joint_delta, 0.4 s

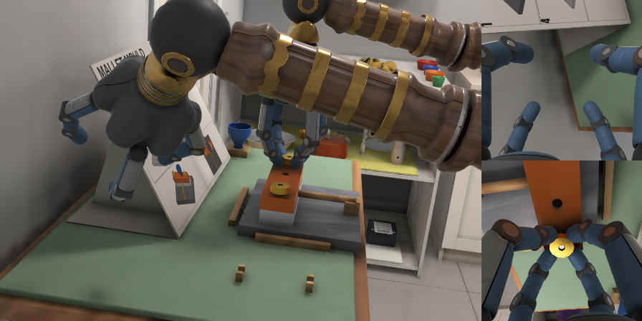R joints 18 17 -42 89 12 -102 62, 620 -93 97, 0 0 -100, 80 -60 0, 26, tips 0 -22 178, 22 0 179, 2 24 179, -23 0 179. L joints 26 8 -6 96 42 -77 13, 731 285 191, 59 -47 -65, -76 -60 -25, 99, tips 0 59 179, 59 0 179, 0 -59 179, -59 0 179. Torso joints 578. Camera 249 994 470, 38 -87 -32, -90 -42 8

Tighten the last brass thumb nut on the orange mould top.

R443488576500474497941485t500508496i485504492m496486493r514500493 L500500500500500500500501t500500500i500500500m501500500r500500500
